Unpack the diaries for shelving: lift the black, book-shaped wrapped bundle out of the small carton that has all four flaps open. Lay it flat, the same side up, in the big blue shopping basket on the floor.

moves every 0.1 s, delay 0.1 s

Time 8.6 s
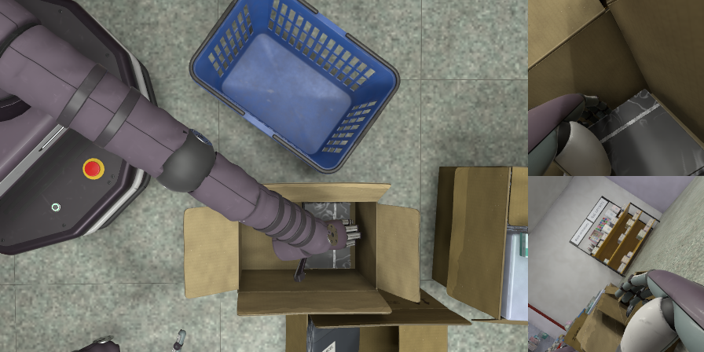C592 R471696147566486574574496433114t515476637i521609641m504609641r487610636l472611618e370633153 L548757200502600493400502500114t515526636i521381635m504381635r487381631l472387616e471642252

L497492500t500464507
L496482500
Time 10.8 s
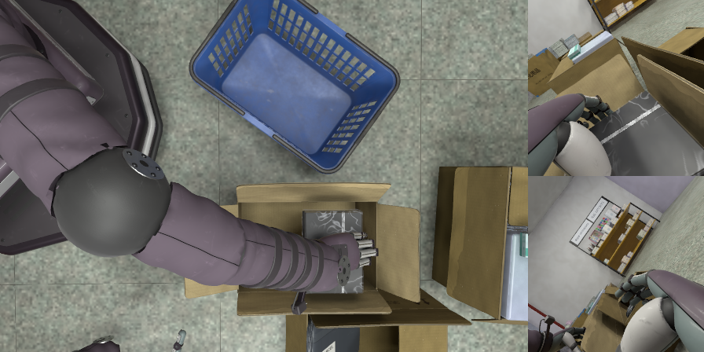C592 R471696147566486574574496433114t515476637i521609641m504609641r487610636l472611618e370633153 L542701200505599488400505500114t515527635i521382636m504382636r488382631l472387616e465579242

L488425514486503493500
L486429524485505492500e439459477
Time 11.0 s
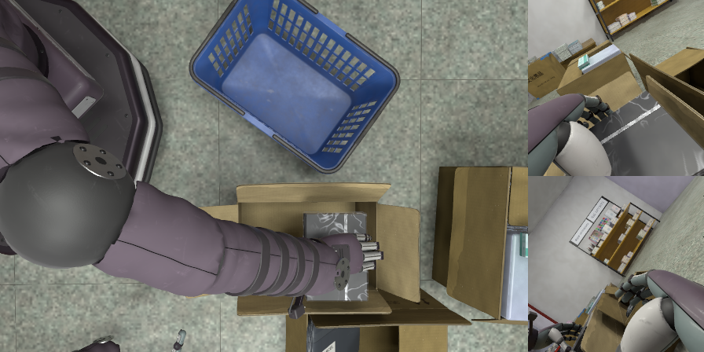C592 R471696147566486574574496433114t515476637i521609641m504609641r487610636l472611618e370633153 L541689201509598480400509500114t515527635i521383636m504382636r488382631l472387616e458569241

L485437538485506490500e433477468
L485443550486507489500e441490470
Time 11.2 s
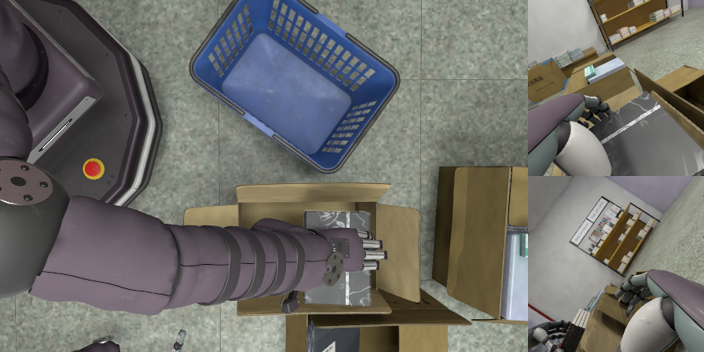C592 R471696147566486574574496433114t515476637i521609641m504609641r487610636l472611618e370633153 L538680205512595472401513503114t515527635i521383636m504382636r488382631l472387616e447564236

L488455562490508487500e460502477
L489467568494509486500e480509485
